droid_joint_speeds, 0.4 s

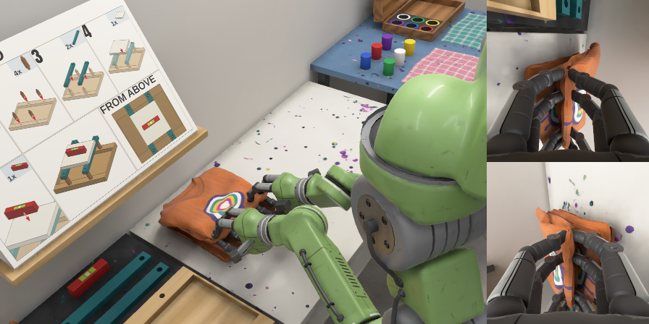R joints -29 -31 36 95 133 60 22, 529 -65 886, 84 0 -54, -54 0 -84, 1, tips 19 -5 147, 18 12 147, -18 9 146, -18 -9 147. L joints -29 -25 25 103 133 62 19, 529 66 886, 84 0 -54, 54 0 84, 1, tips 18 6 147, 18 -11 147, -18 -10 146, -18 9 147. Torso joints 726. Base. Camera -50 626 1735, 52 -58 -63, -79 -61 -8

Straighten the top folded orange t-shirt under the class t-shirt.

[0.00, -0.05, 0.04, 0.04, 0.04, 0.09, -0.09, 1.00, 0.000, 0.000, 0.000, 0.000, 0.000, 0.000, 0.000, 0.000, 0.000, 0.000, 0.000, 0.000, -0.04, -0.03, 0.04, 0.03, -0.02, 0.14, -0.06, 1.00, 0.000, 0.000, 0.000, 0.000, 0.000, 0.000, 0.000, 0.000, 0.000, 0.000, 0.000, 0.000, 0.000, 0.000, 0.000, 0.000]
